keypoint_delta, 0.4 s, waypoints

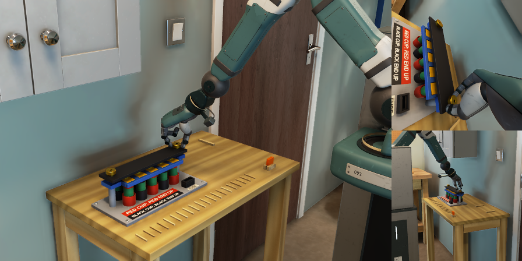R -49 512 1240, 4 95 32, -99 0 11, 11, tips 16 27 124, 16 62 125, 6 44 72. Base. Camera 628, 1 35 93, 100 -2 0

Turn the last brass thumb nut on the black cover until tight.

R499494523490511453514511460t502523492i504477491m500500496 B500500500
